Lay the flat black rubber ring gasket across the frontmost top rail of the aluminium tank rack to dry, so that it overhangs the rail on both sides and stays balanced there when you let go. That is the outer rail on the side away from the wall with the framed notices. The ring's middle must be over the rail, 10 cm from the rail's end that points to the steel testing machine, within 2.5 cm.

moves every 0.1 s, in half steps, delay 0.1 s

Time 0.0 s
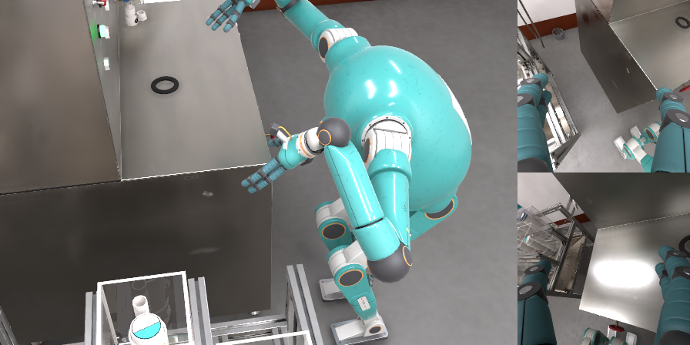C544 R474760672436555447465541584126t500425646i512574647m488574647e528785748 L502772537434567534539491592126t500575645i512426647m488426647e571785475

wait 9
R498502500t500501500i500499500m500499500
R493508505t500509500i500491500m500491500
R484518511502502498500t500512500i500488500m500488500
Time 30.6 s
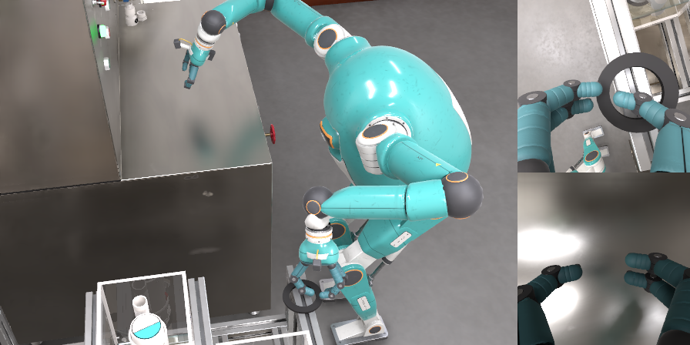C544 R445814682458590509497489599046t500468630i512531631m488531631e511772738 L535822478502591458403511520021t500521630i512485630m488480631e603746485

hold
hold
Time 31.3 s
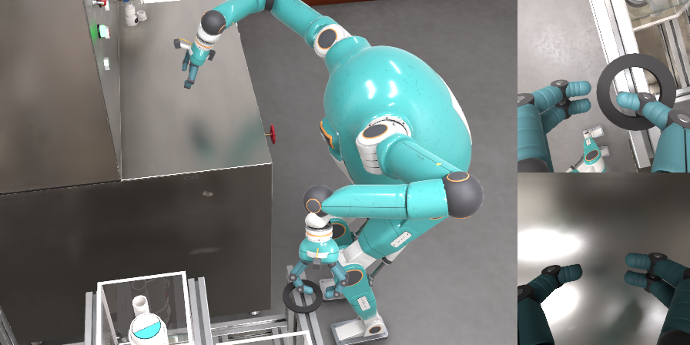C544 R445814682458590509497489599046t500468630i512531631m488531631e511772738 L535820479502590457403511520029t500524630i512477631m488477631e604746486

L502450512
L504440522
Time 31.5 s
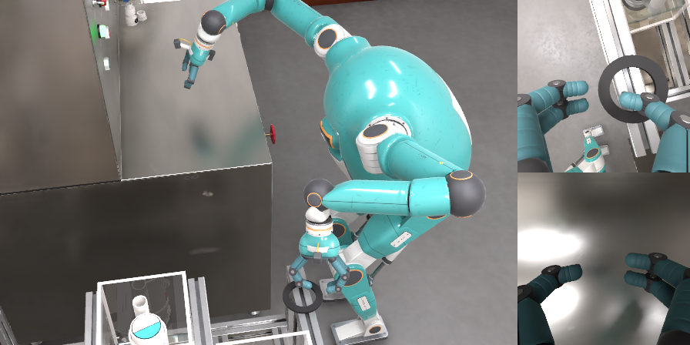C544 R445814682458590509497489599046t500468630i512531631m488531631e511772738 L535814480502590457403511520040t500529630i512472631m488472631e605746486

L506436531i500497500e506508499
L508442543502500498500
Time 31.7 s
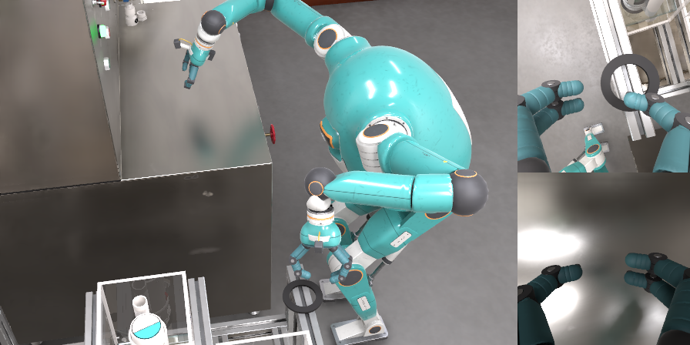C544 R445814682458590509497489599046t500468630i512531631m488531631e511772738 L535807483502590457403511519045t500532629i512470631m488470631e606747487

L507452550
L507466548
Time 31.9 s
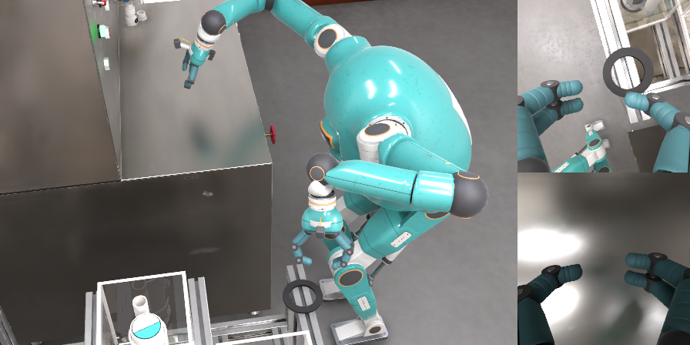C544 R445814682458590509497489599046t500468630i512531631m488531631e511772738 L536803487502591458403511519045t500532629i512469631m488469631e606747486

L507476539500500500500
L507484527e498476511
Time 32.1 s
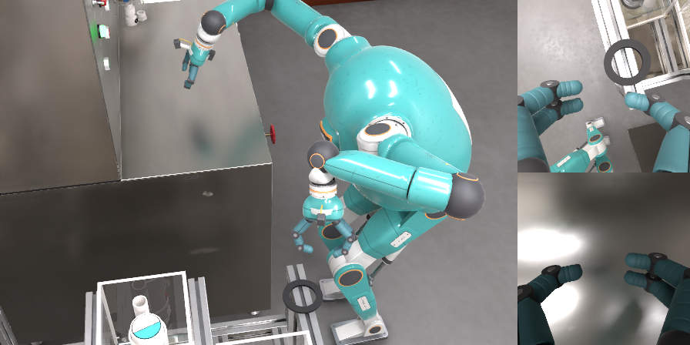C544 R445814682458590509497489599046t500468630i512531631m488531631e511772738 L537799493502591458403511520045t500532629i512469631m488469631e604747485

L504490520e502458522
L500496510e501470516
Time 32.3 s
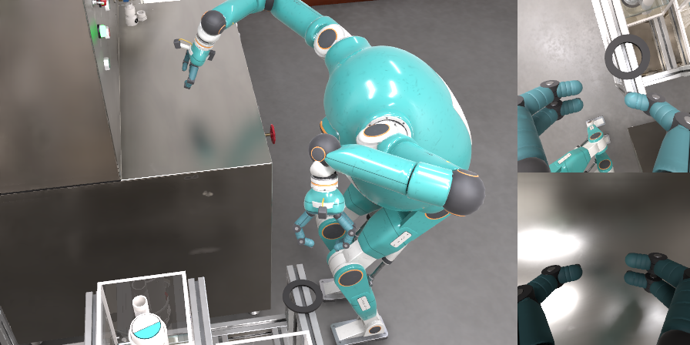C544 R445814682458590509497489599046t500468630i512531631m488531631e511772738 L538797495502591458403512520045t500532629i512469631m488469631e604743488

hold
hold
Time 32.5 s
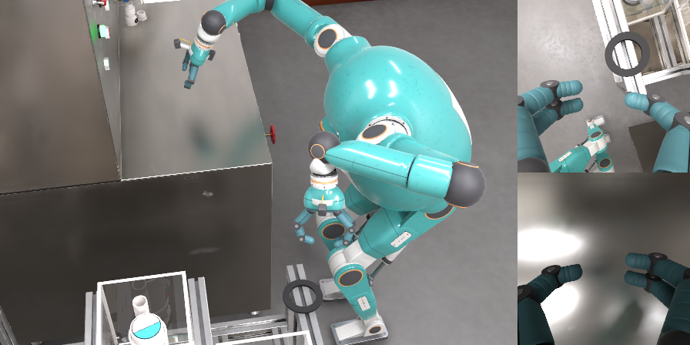C544 R445814682458590509497489599046t500468630i512531631m488531631e511772738 L537797496502591458403512520045t500532629i512469631m488469631e604741488

L500500500
hold
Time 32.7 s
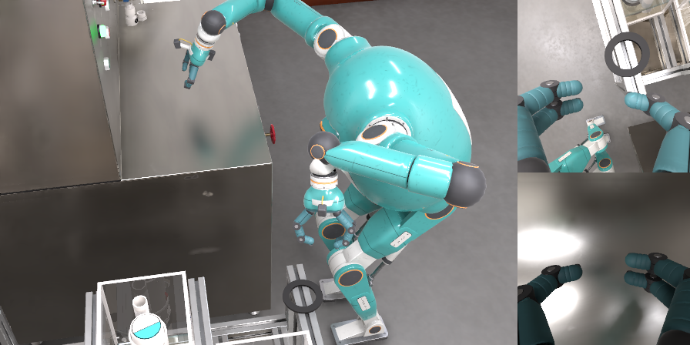C544 R445814682458590509497489599046t500468630i512531631m488531631e511772738 L537797496502591458403511520045t500532629i512469631m488469631e604741488

hold
hold
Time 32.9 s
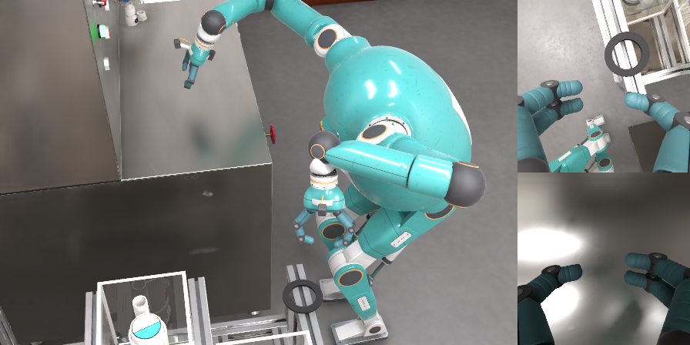C544 R445814682458590509497489599046t500468630i512531631m488531631e511772738 L537797496502591458403511520045t500532629i512469631m488469631e604741488

hold
hold
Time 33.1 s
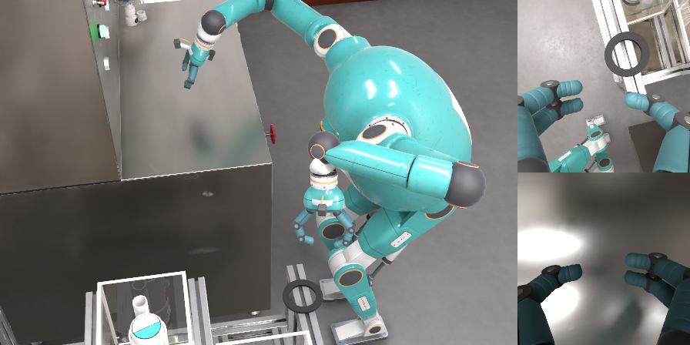C544 R445814682458590509497489599046t500468630i512531631m488531631e511772738 L537797496502591458403511520045t500532629i512469631m488469631e604741488

hold
hold
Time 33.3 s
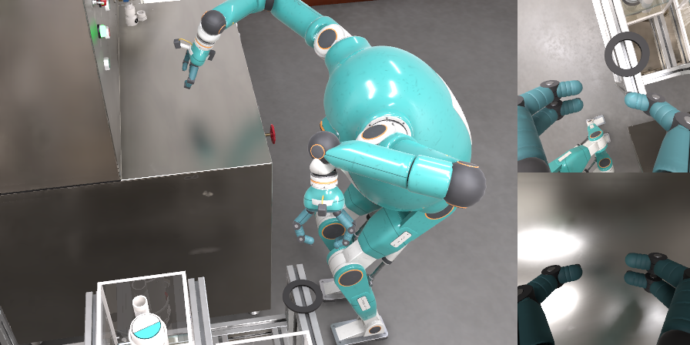C544 R445814682458590509497489599046t500468630i512531631m488531631e511772738 L537797496502591458403511520045t500532629i512469631m488469631e604741488

hold
hold
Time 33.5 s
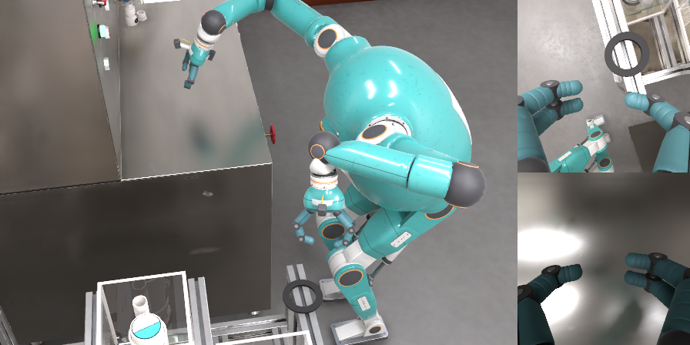C544 R445814682458590509497489599046t500468630i512531631m488531631e511772738 L537797496502591458403511520045t500532629i512469631m488469631e604741488

done
